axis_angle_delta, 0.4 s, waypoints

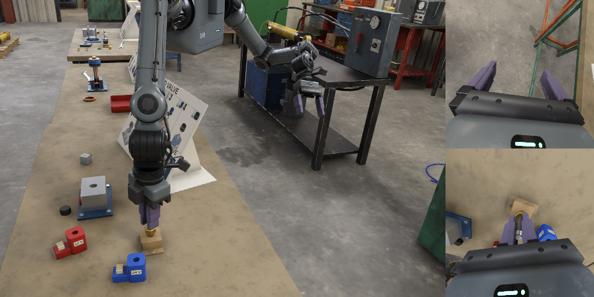R 274 -697 71, -5 2 -100, 94 -32 -6, 15. L 485 80 128, 39 -57 -73, -67 -71 19, 94. Base. Camera 690 -1260 619, -35 82 -45, 91 41 5

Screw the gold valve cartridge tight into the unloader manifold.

right position: 0.1 -0.1 0.4; rotation: -0.41 -0.91 -0.03 2.7; gripper: 0.0
left position: 0.2 -0.1 0.1; rotation: -0.77 -0.61 -0.21 0.1
base: 0.0 0.0 0.1
